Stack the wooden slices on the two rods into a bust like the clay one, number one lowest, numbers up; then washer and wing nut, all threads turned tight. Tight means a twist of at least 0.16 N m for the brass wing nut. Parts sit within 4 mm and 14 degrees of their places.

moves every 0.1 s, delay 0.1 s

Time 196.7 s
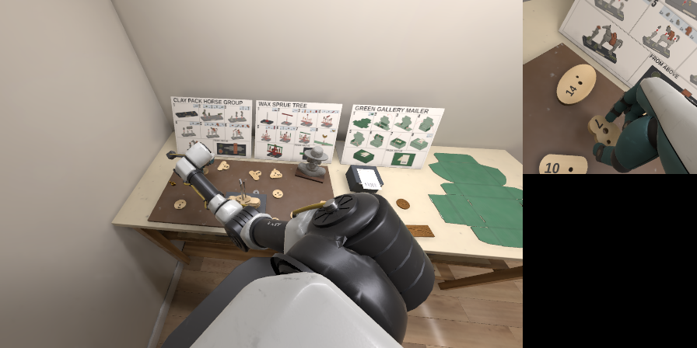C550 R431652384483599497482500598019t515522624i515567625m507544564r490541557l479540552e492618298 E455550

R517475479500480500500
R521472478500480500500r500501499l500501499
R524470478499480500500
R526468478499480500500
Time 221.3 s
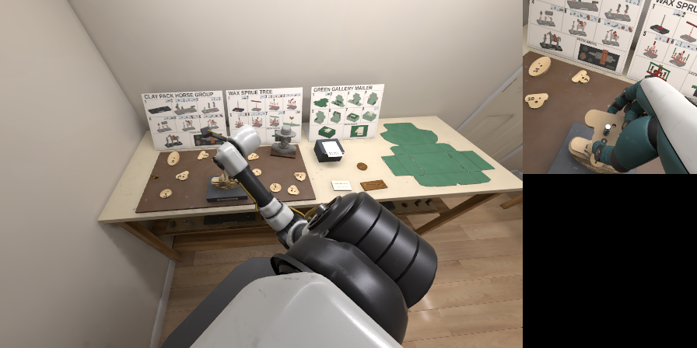C550 R461619368454589497492500600023t518523624i515579626m506544567r490542560l478540554e526628298 E455550

hold
hold
R499502499500500496500t498503500i501490499
R499500499500500494500t498507499i501487498m500500497r500500498l500500499
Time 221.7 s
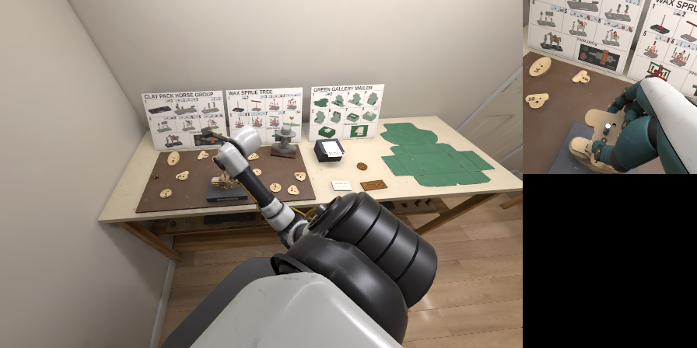C550 R461619368455589496492500600023t518523624i515579626m506544568r490542560l478540554e525628298 E455550

R499498498l500501498
R499497498t499508498i501486498r500501497
R500496498m500500497r500501497l500501498
R501495498
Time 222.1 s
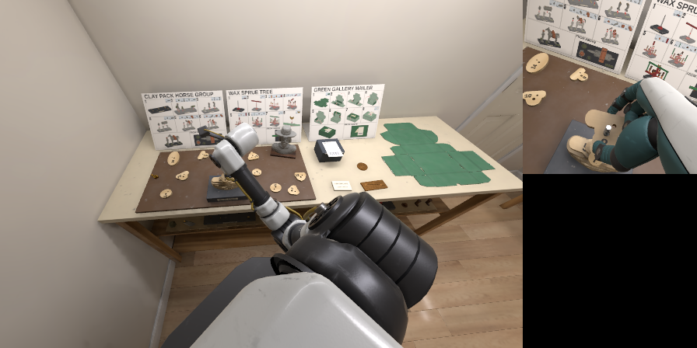C550 R461618368458591496492501600023t516523624i515578625m506544565r490542558l478541552e522627297 E455550

hold
R500496498
Ri501487498m500501499
hold
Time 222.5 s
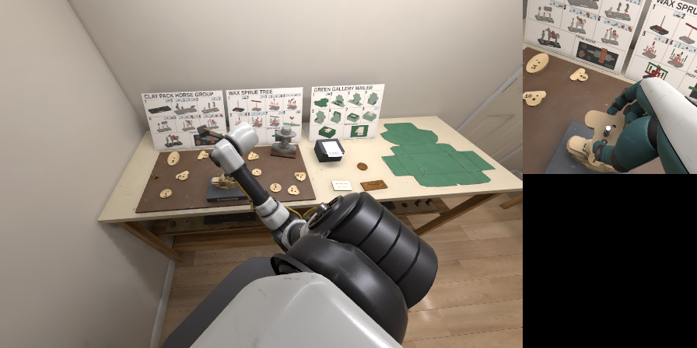C550 R461618368458591496492501600023t516523624i515578625m506544563r490543556l478542551e522627298 E455550

hold
R501497497501506500500
R501497497501510501500
R501497497
R501496497500501500500
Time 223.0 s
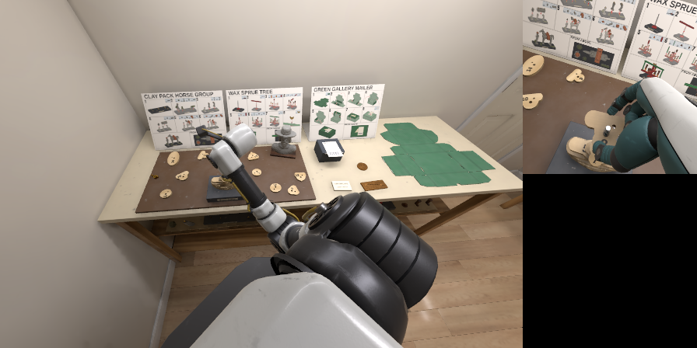C550 R461618367457590500500500600023t516523624i515578625m506545562r490543556l478542551e518628294 E455550

R501497498500502500500
R501498498501506501500
R500500497500502501500t500504500i501488499l500500499
R500500497500496501500t499503500i500491499
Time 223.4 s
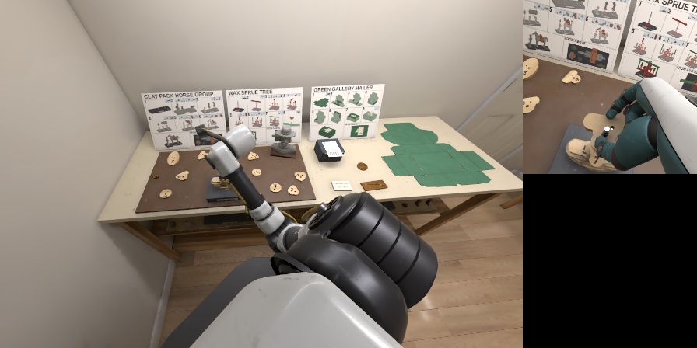C550 R461617367455589502504500600013t517531622i516572625m506545562r490543556l478542551e517628294 E455550

R501501498500496501500
R501502498500499501500
hold
hold
